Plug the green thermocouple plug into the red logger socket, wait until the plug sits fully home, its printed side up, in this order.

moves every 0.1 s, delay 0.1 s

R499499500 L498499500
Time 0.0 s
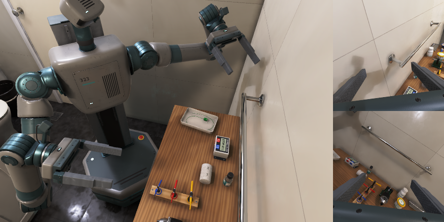C545 R465628320597524495505462408128e373692323 L575605413546544423414502450128e564641514

R499498500 L499497501
R498494501e500495500 L499493501e500494500
R498488501e500489501 L499487501e500489500
R498481501e500482501 L498480500e500482500
R498474500e500476500 L498474500e500475500
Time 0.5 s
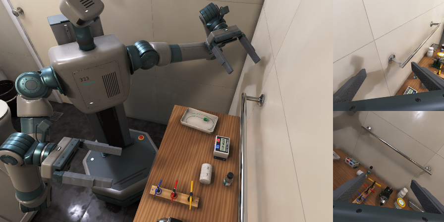C545 R465626320597525495505462408128e373690322 L575604413546544423414502450128e564640514

R499469500e501470498 L498468500e501469500
R499464500e502466496 L498464501e501465500
R499464501e502466497 L498464501e501465500
R498465501e502467498 L498465501e501466500
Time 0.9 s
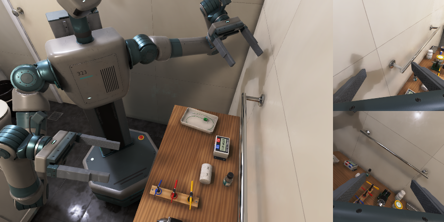C545 R465618320597525495505462408128e373681322 L575595413546544423414502450128e564631514

R498468501e501469499 L498467500e500468500
R498470500e500472501 L498470500e500471500
R499471500e500472501 L498471500e500472500
R499470500e500472501 L499470501e500472500
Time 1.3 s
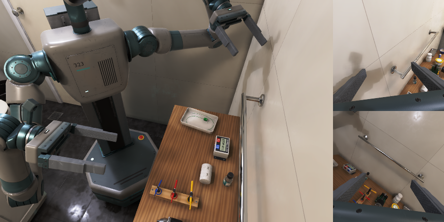C545 R465607320597525495505462408128e374671321 L575584413546544423414502450128e564620514

R499469501e500471500 L499469501e500470500
R498469501e500471500 L499468501e500470500
R498471501e500472501 L498470500e500471500
R498472500e500473501 L498471500e500472500
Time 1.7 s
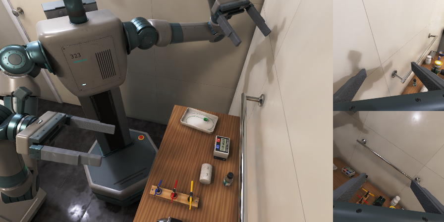C545 R465598320597525495505462408128e373662321 L575575413546544423414502450128e564611514

R498472500e500473501 L498472500e500472500
R499472500e500473501 L498472501e499473501
R499471501e500472501 L498471501e500472501
R498470501e500472501 L498470501e500471500
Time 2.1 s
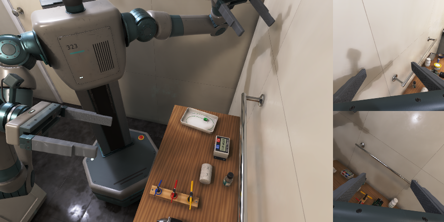C545 R465590320597525495505462408128e373653321 L575567413546544423414502450128e564602514

R498469501e500471500 L498469501e500470500
R498470500e500472501 L498470500e500471500
R498473500e499474503 L498472500e499474500
R498478500e498479505 L498477500e499479500
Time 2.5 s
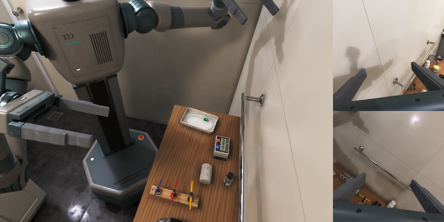C545 R465580320597525495505462408128e373644321 L575557413546544423414502450128e564593514

R498485501e498486505 L498484501e499486500
R499491501
hold
R499498500 L499497500
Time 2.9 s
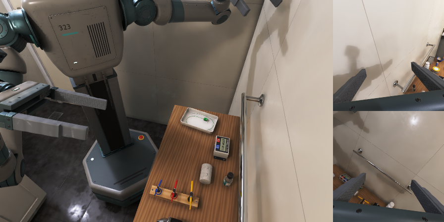C545 R465574320597525495505462408128e373638323 L575552413546544423414502450128e564588514

hold
hold
hold
L496510498501502502485
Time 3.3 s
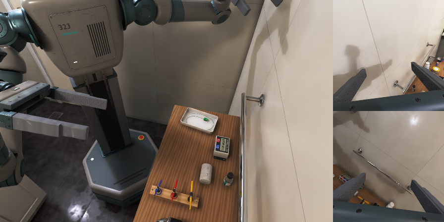C545 R465574320597525495505462408128e373638323 L575552413546544423414502450128e564587514

L494523495502504505469
L491542492504506508500
L489555490506508511485
L486566490507509512500
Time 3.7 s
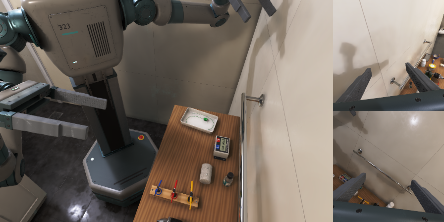C545 R465574320597525495505462408128e373638323 L574560411540548422412498453083e563591514

L484571492508509513485
L484574494509507512500e481536506
L485575496510506511485e480532509
L486575497510505510500
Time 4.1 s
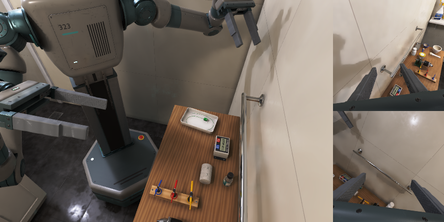C545 R465574320597525495505462408128e373638323 L570582408526560424409490461053e558604515

L488576498510503509484
L491576498510500507500
L494576498511498505500
L496575496510495504500
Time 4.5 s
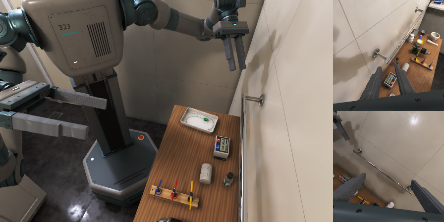C545 R465574320597525495505462408128e373638323 L567607407518570430409485462036e551614518

L498574495509493503500
L499572491508490502500e488519498
L500569489506487501500e489523492
L501561485504485499500e490527485
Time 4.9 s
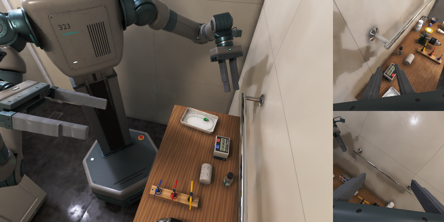C545 R465574320597525495505462408128e373638323 L566631405520577439412486454036e546619520

L501553483502484498500e489532480
L501544482500483496500e486537475
L501537482498482495500
L501531484497482494500
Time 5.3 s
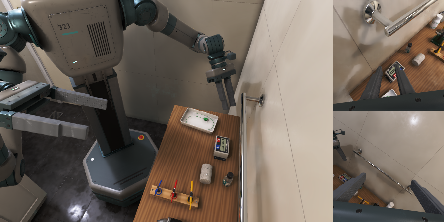C545 R465574320597525495505462408128e373638323 L567648400532578446422489439036e542629515

L500526486496482494500
L500523491496482493500
L499522496496482492500e463541479
L498522503496482491500
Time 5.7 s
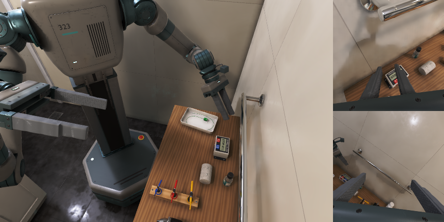C545 R465574320597525495505462408128e373638323 L568657395547573450435491425036e534642507

L496524510497483491500
L491529521497484491500
L487535532498486491500e439520523
L481541542499489491500e433511537
